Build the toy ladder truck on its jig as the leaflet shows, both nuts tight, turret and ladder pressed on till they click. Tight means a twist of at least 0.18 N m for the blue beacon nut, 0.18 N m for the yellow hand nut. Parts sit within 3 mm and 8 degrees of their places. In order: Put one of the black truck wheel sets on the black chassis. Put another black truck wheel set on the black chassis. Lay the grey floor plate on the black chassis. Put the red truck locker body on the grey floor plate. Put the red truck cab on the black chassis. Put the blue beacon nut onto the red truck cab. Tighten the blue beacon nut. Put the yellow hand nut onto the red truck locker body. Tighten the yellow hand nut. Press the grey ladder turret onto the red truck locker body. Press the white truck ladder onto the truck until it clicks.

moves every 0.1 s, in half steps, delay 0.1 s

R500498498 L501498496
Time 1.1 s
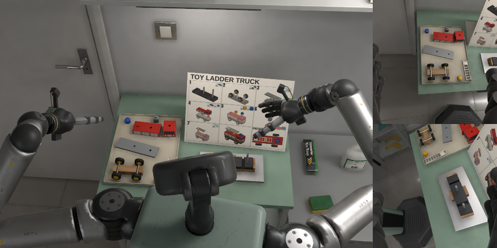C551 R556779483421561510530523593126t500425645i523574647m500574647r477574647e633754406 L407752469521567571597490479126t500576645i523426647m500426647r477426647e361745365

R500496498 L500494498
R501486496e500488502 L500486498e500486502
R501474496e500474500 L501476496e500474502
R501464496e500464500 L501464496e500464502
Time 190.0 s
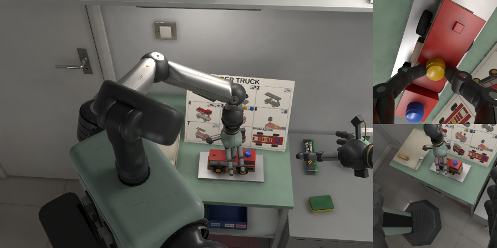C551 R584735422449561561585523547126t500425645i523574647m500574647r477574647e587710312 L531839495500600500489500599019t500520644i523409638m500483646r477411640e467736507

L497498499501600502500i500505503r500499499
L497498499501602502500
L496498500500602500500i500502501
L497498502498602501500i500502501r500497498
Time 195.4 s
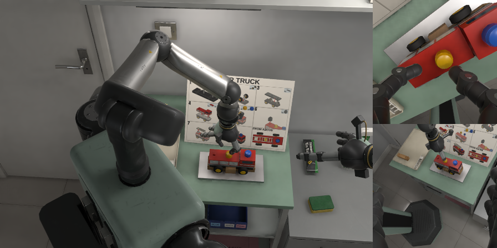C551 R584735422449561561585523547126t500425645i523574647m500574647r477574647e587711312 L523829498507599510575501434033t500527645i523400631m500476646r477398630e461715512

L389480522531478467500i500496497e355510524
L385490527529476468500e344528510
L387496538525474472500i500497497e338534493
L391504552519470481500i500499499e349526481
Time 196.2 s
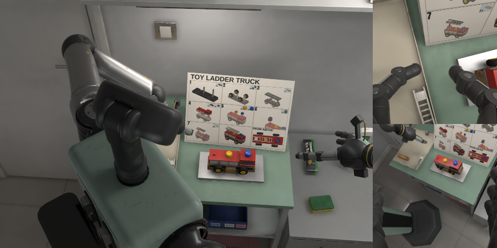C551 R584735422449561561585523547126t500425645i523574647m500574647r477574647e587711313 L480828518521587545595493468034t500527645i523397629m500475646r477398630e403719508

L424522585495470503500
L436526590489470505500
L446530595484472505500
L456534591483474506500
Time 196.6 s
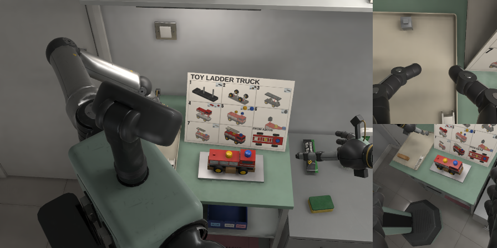C551 R584735422449561561585523547126t500425645i523574647m500574647r477574647e588711313 L464833538509590543599494490034t500527645i523397629m500475646r477398630e399719506

L465536583483476506500
L473536566486480504500
L481532545490486504500
L489524524e539506513
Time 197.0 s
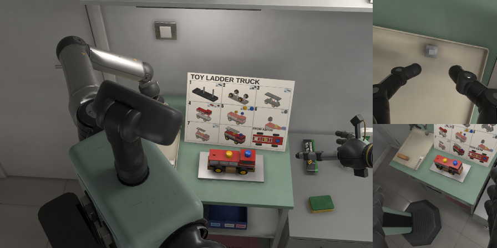C551 R584735423449561561585523547126t500425645i523574647m500574647r477574647e588711313 L456843556500595531600498508034t500527645i523397629m500475646r477398630e408721510

L494516506498498501500
hold
L498500497
hold
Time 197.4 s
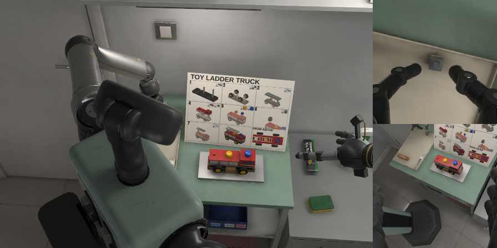C551 R584735422449561561585523547126t500425645i523574647m500574647r477574647e587711313 L455845557499595530600498509034t500527645i523397629m500475646r477398630e411721510

hold
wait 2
L500496496
hold
L501496497
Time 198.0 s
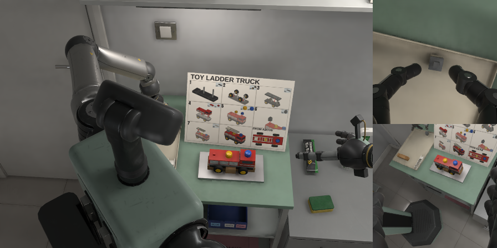C551 R584735422449561561585523547126t500425645i523574647m500574647r477574647e587711313 L455845557499595531600498509034t500527645i523397629m500475646r477398630e411721510

L501498497
hold
hold
L499506498501504502500
L499516498501506502500
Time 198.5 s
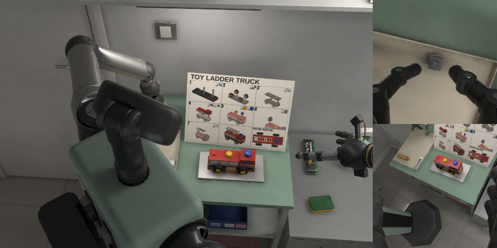C551 R584735422449561561585523547126t500425645i523574647m500574647r477574647e587711313 L455846557499595531600499508034t500527645i523397629m500475646r477398630e411722511

L502528499500508500500
L503536498500510500500e514524500
L501536497e517526501
L498530497500504500500e517516501
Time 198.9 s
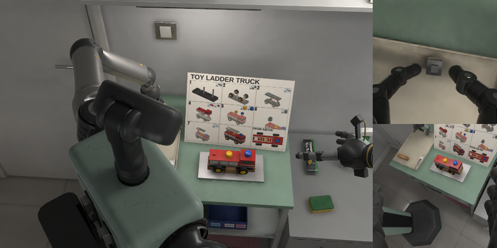C551 R584735422449561561585523547126t500425645i523574647m500574647r477574647e587710313 L456853557500595531600499502034t500527645i523397629m500475646r477398630e415726511

L501518497e515510502
L501508497e510506501
Le508504502
L498498497
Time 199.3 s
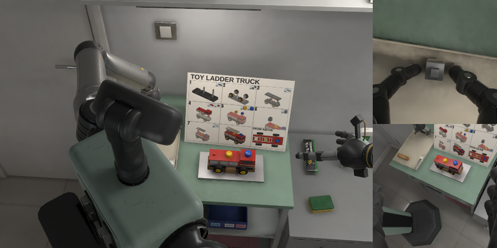C551 R584735422449561561585523547126t500425645i523574647m500574647r477574647e587710313 L456856557500595531600499501034t500527645i523397629m500475646r477398630e417727511

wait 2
Lt500497499m500501500
Lt500494499m500505500
hold
Lt500495500m500505500
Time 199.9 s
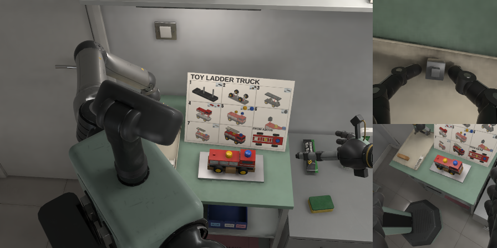C551 R584735422449561561585523547126t500425645i523574647m500574647r477574647e587711313 L456856557500595531600499501029t500524645i523397629m500477647r477398630e416727511

Lt500495500m500505500
Lt500496500m500505500
Lt500495500m500505500
Lt500497499i500501501m500506498
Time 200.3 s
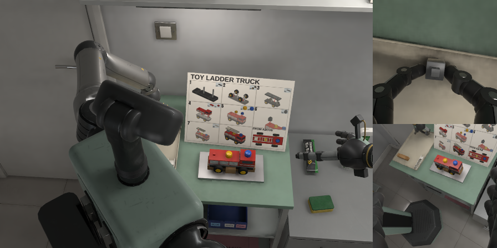C551 R584735422449561561585523547126t500425645i523574647m500574647r477574647e587711313 L456856557500595531600499501019t500519645i523397629m500482647r477398630e416727511

Lt500488495i500505504m500519492r500502502
Lt500480491i500506505m500531484r500505504
Lt500477489i500506505m500534481r500508506
L499492498t500477489i500506505m500534481r500507506
L501482497i500506505r500506505
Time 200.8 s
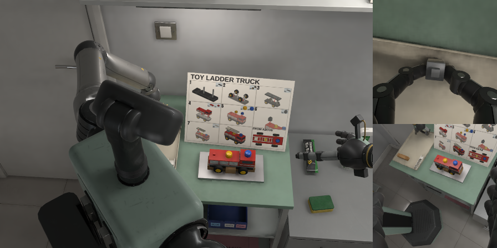C551 R584735422449561561585523547126t500425645i523574647m500574647r477574647e587711313 L456856557500595531600499501015t500517644i523404634m500484646r477405635e416727511

L505466492502500499500i500507505r500507504
L511450484503500498500i500507505r500506504
L527438467507502496500
L547432450508504495500i500505503r500499499
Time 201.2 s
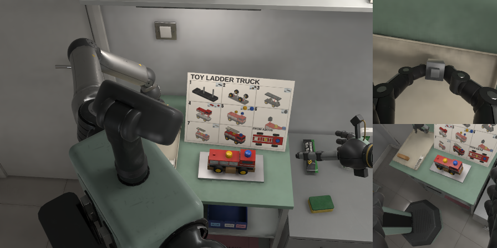C551 R584735422449561561585523547126t500425645i523574647m500574647r477574647e587711313 L459846553502594533600497500015t500517644i523411640m500484646r477415642e410723510

L564436432509506492500
L579440418511506491500
L583450413509506492500i500503501
L588458410505506492500
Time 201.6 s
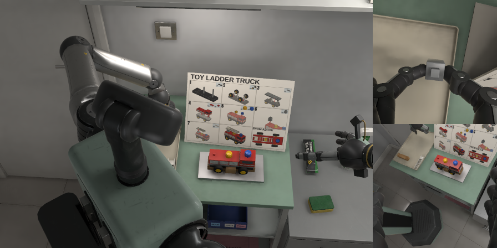C551 R584735422449561561585523547126t500425645i523574647m500574647r477574647e587711313 L475834537509591540600491496015t500517644i523415642m500484646r477416643e409721510

L589466409499506494500i500503502e571500519
L591472408495508496500i500505502
L589478409496506500500
L588486410494504506500i500502501
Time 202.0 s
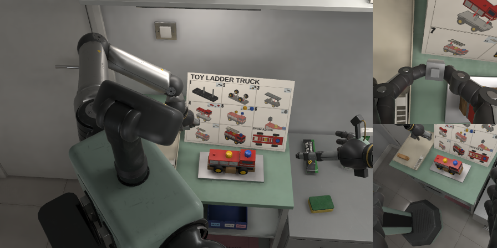C551 R584735422449561561585523547126t500425645i523574647m500574647r477574647e588710313 L495828517514592537599488491015t500517644i523421644m500484646r477416643e426722514

L587496413493504511500i500502501
L581508419492502514500e649514490
L566516433494502513500e629510481
L548518452496502512500e593512480
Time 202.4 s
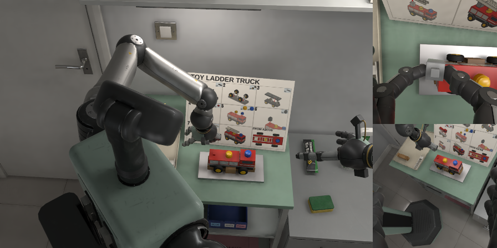C551 R585735422449561561585523547126t500425645i523574647m500574647r477574647e587710313 L514830499505595531599498489015t500517644i523422645m500484646r477416643e455724512

L526516470e556514484
L509514485e525512491
L500508496498500501500e510506496
Le505504497
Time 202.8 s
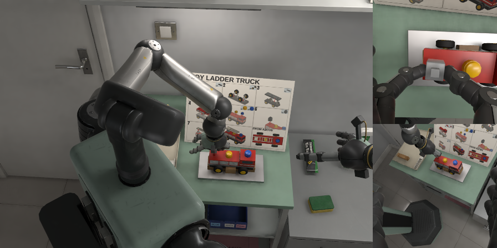C551 R584735422449561561585523547126t500425645i523574647m500574647r477574647e587710312 L517833496503595530599500489015t500517644i523422645m500484646r477416643e463727510

hold
hold
hold
hold
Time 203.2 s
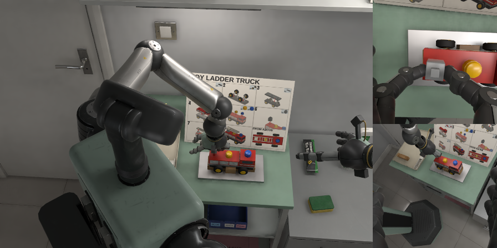C551 R584735422449561561585523547126t500425645i523574647m500574647r477574647e587710312 L517833496503595530599500489015t500517644i523422645m500484646r477416643e463727510

L497498499
L496498500
hold
hold
hold
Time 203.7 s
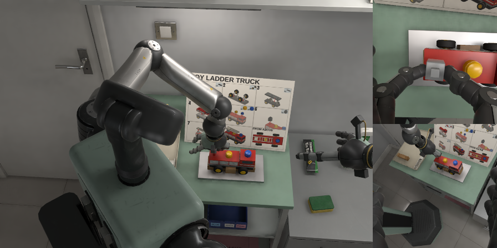C551 R584735422449561561585523547126t500425645i523574647m500574647r477574647e587710312 L517833496503595530599500489015t500517644i523422645m500484646r477416643e463727510

L499502498500498500500
L501508497501496502500
L500512496499496503500
L500514496
L499514498500498500500
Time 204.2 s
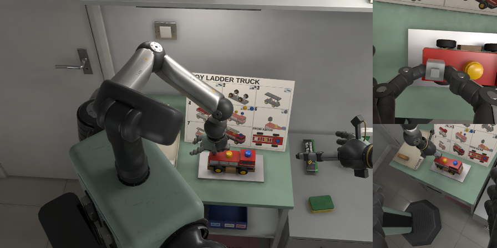C551 R584735422449561561585523547126t500425645i523574647m500574647r477574647e587710312 L517835496501596529600501491015t500517644i523422645m500484646r477416643e465728509

L497512499
L497508499
hold
L499500498
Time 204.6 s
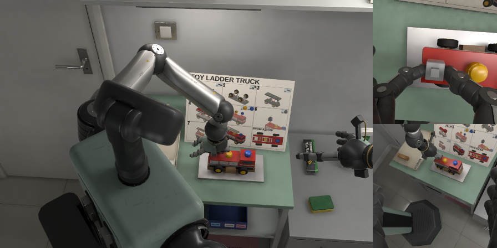C551 R584735422449561561585523547126t500425645i523574647m500574647r477574647e587710312 L517838496501596530600501492015t500517644i523422645m500484646r477416643e465730509

hold
hold
L497502499
L497506499
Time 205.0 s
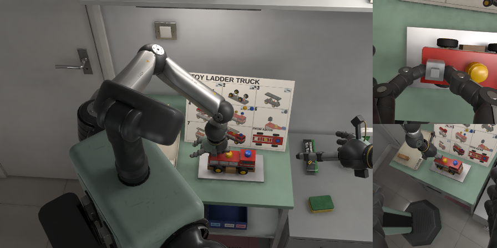C551 R584735422449561561585523547126t500425645i523574647m500574647r477574647e587710312 L517838496501596530600501492015t500517644i523422645m500484646r477416643e465730509

L497508499
L497510499
hold
hold
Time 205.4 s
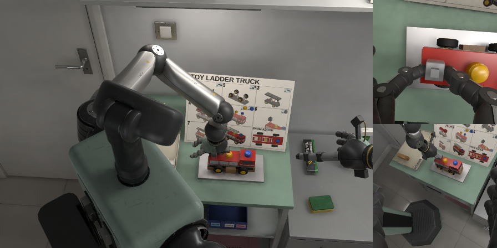C551 R584735422449561561585523547126t500425645i523574647m500574647r477574647e587710313 L517838496501595530600501492015t500517644i523422645m500484646r477416643e465730508

L498502501
L498496501
L497492499
L497488499
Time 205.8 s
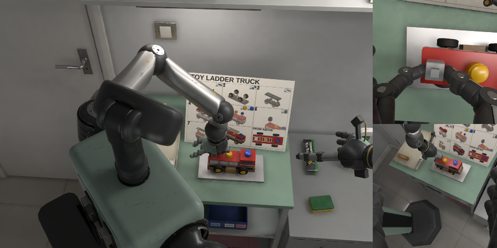C551 R584735422449561561585523547126t500425645i523574647m500574647r477574647e587710313 L517838496501596530600502492015t500517644i523422645m500484646r477416643e465730509

L497488499
hold
hold
hold
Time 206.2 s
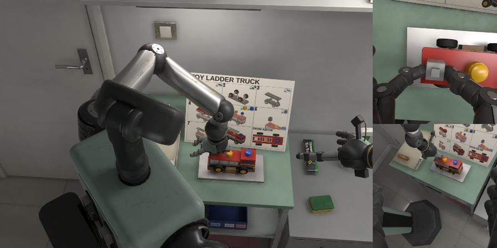C551 R584735422449561561585523547126t500425645i523574647m500574647r477574647e587710312 L517837496501596530600501492015t500517644i523422645m500484646r477416643e465729509

hold
L497500499t500480491m500531483
L497502499t500483493m500527487
L496506498t500485494m500523489
L496506498t500487496m500521491
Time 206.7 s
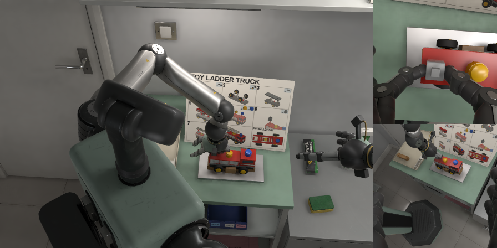C551 R584735422449561561585523547126t500425645i523574647m500574647r477574647e587710312 L517838496501596530600502492015t500518644i523422645m500484646r477416643e465730509

L499502498t500488496m500519492
Lt500489496m500518492
Lt500490496m500517493
Lm500516493
Lt500493498m500512496r500496498
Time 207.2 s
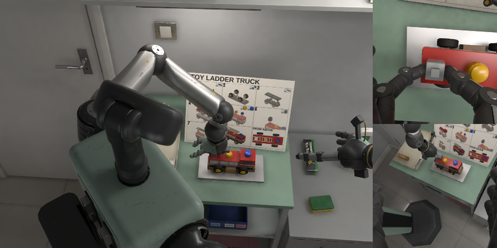C551 R584735422449561561585523547126t500425645i523574647m500574647r477574647e587710313 L517838496501596530600501492016t500518644i523422645m500484646r477416643e465730508

Lt500498500m500505499r500499499
Lt500501500m500501500r500501500
Lm500500499r500501501
Lt500501500m500500499r500503502
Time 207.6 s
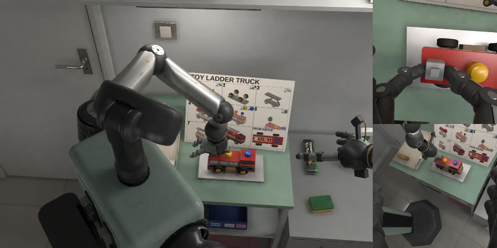C551 R584735422449561561585523547126t500425645i523574647m500574647r477574647e587710312 L517838496501595530600501492019t500519645i523422645m500482647r477416643e465730508

Lt500501500m500499500
Lt500504500i500495498m500497500r500497499
L497500499t500508500i500489494m500493500r500490494
Lt500508500i500486492m500492500r500492495
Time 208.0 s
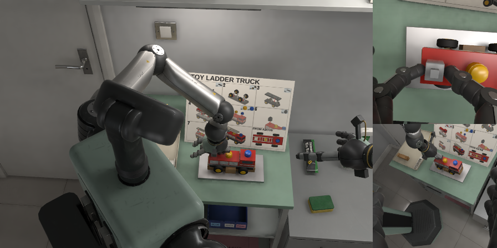C551 R584735422449561561585523547126t500425645i523574647m500574647r477574647e587710312 L517838496501596530600501492025t500522645i523418644m500479646r477414642e465730508

Li500483489m500495500r500488492
Lt500503500i500487491r500492494
Li500490492r500489491
hold
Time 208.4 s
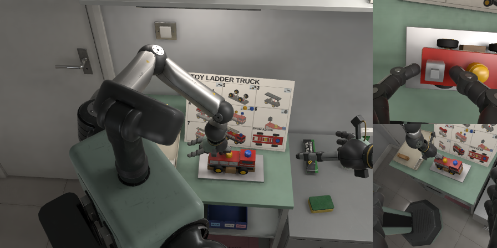C551 R584735422449561561585523547126t500425645i523574647m500574647r477574647e587710312 L517838496501596530600501492035t500528645i523402633m500474646r477405636e465730508

Li500496496r500492493
Li500497498r500493494
Lr500496496
Li500496496r500496496
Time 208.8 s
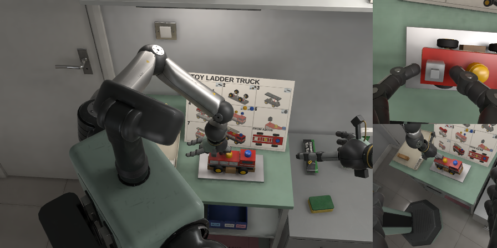C551 R584735422449561561585523547126t500425645i523574647m500574647r477574647e587710312 L517838496501596530600501492035t500528645i523400632m500474646r477399630e465730508

Lt500499500m500501500r500499499
L499492498t500495500m500505500r500499499
L497484499
L497468499t500495500
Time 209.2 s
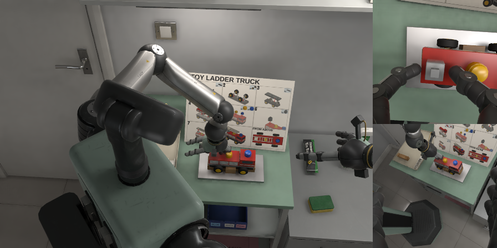C551 R584735422449561561585523547126t500425645i523574647m500574647r477574647e587710312 L517837496501596530600501492029t500525645i523398629m500477646r477398629e465729509

L494452501500502500500t500495500m500504500e498462508
L479440504501510497500t500495500m500504500e477444516
L461438505499518494500t500495500m500504500e440452521
L433452506497530495500t500495500m500504500e401468522
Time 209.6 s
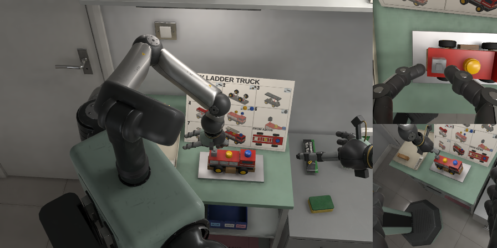C551 R585735422449561561585523547126t500425645i523574647m500574647r477574647e587710312 L512824496507596528598498482019t500519645i523398629m500482646r477398629e458720512

L411472508497542499500t500495500m500504500e372486518
L399500511494548506500t500495500m500504500e357504509
L392524513490552511500t500495500m500504500e358506494
L397546512482550516500t500495500m500504500
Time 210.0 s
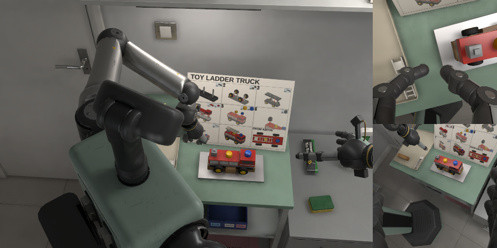C551 R584735422449561561585523547126t500425645i523574647m500574647r477574647e587710312 L492824499512597522588500452010t500514645i523398629m500486646r477398629e428719514

L410558511478546521500t500495500m500505500
L434564508477536519500t500495500m500505500
L454568505478524514500t500495500m500505500
L471562502485516510500t500495500m500505500
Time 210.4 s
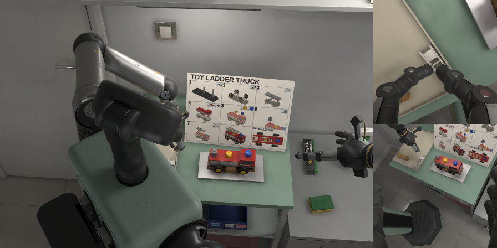C551 R584735422449561561585523547126t500425645i523574647m500574647r477574647e587710313 L477838501503600503571500430000t500509645i523398629m500491647r477398629e418721512

L484550501493508504500m500505500
L494532499t500494498i500501501m500509496r500501501
L498518497500500500500t500492496i500506505m500513494r500506505
L498508497500500500500t500496498m500506497
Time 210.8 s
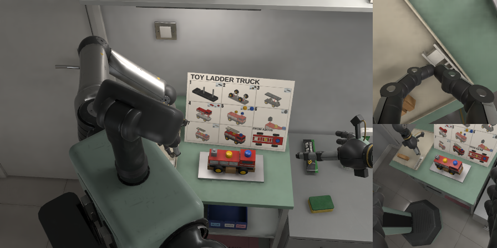C551 R584735422449561561585523547126t500425645i523574647m500574647r477574647e588710313 L475846501501600500568500427000t500507645i523399630m500494647r477399630e421724513

Li500506505r500506505
Lt500497499i500506504m500505498r500506505
Li500505504r500506505
Li500505504m500505498r500505503
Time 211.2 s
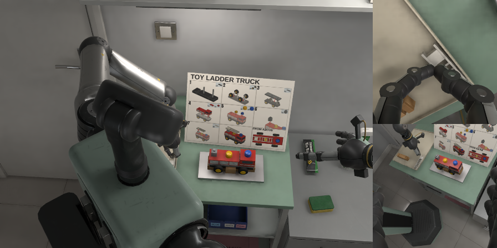C551 R584735422449561561585523547126t500425645i523574647m500574647r477574647e587710313 L475847501501600500568499427000t500507645i523407636m500493647r477407637e421724513

Lr500501500
Lt500497498r500499499
L501498497r500501500
Lr500501501
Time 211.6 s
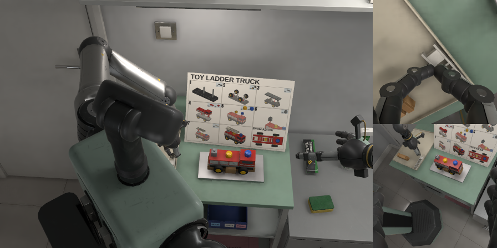C551 R584735422449561561585523547126t500425645i523574647m500574647r477574647e587710313 L475847501501600500568499427000t500507645i523409638m500493647r477408637e421724513

Lt500498499m500504498
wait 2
L497506495
L496516493
L494526494
